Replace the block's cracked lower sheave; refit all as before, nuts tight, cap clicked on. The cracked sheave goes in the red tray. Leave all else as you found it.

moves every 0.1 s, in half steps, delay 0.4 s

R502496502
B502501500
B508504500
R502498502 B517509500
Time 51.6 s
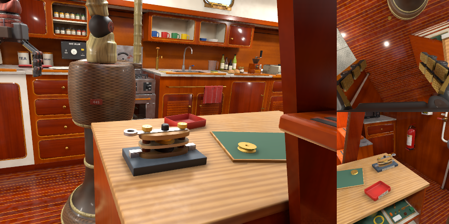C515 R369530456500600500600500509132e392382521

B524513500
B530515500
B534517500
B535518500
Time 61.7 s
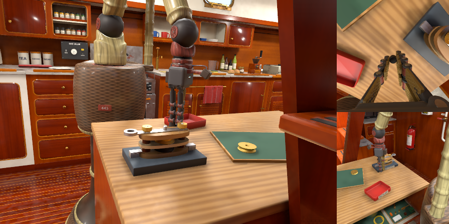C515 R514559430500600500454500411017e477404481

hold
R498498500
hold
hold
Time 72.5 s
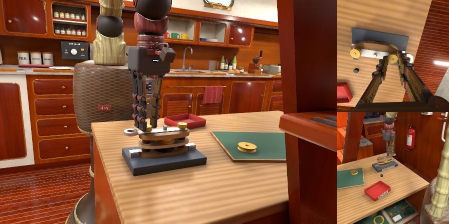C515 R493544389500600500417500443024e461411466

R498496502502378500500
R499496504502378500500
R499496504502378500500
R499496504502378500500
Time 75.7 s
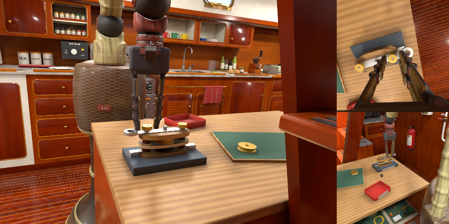C515 R493544389500600500401500485034e461410467

R496496503498622500500
R498496502498622500500
R498496502500622500500
R498496502500622498500
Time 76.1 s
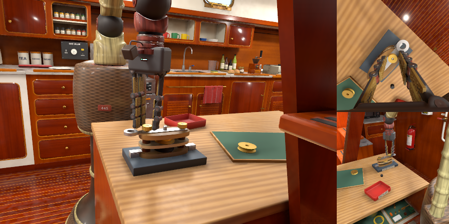C515 R493544389500600500414500551034e461411467

R496498503500620498500
R496496503500620500500
R498496502500622500500
R498496502498622500500
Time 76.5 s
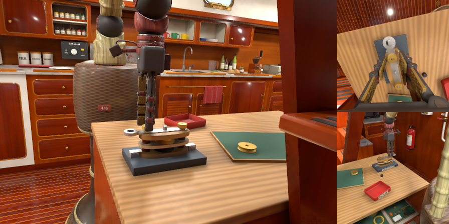C515 R493544389500600500486500599034e461411467

R498498502500622500500
R498496502500622500500
R496496503500622500500
R496496503498622498500
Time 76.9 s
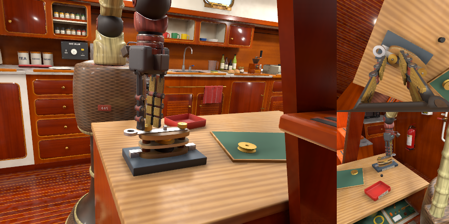C515 R493544389500600500569500573034e461411467

R496496503498622498500
R498496502500622500500
R498496502500622500500
R498496502500620500500
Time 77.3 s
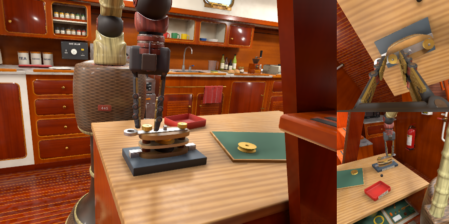C515 R493544389500600500600500492034e461411467

R498496502498620498500
R498496502498622498500
R497496504500622498500
R496496503500622500483
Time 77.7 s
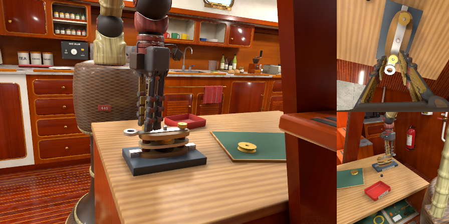C515 R493544389500600500555500417034e461411467

R498496500500622500500
R500496502500614500500
R498496502498572500500
R498496502498526500500
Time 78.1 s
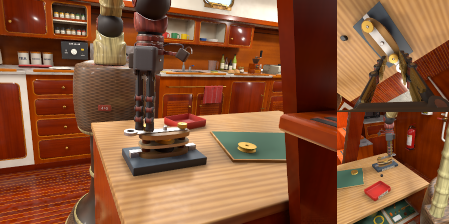C515 R493544389500600500470500405034e461411467

hold
hold
hold
R498496502500500500490
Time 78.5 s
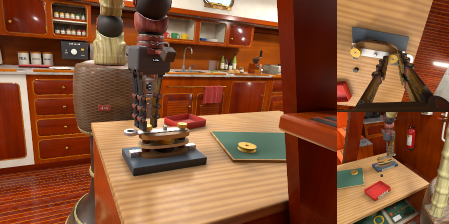C515 R493544389500600500418500443025e461411467

hold
hold
R498496502500450500500
R498496502500400500500
R498496502500380500500
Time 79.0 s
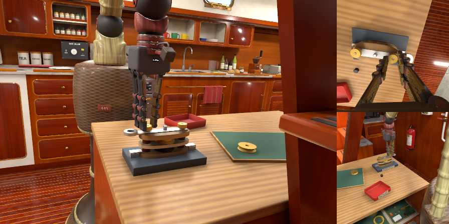C515 R493544389500600500418500443024e461411467

R498496502502380500500
R498496502502378500500
R499496504502378500500
R499496504502378500500
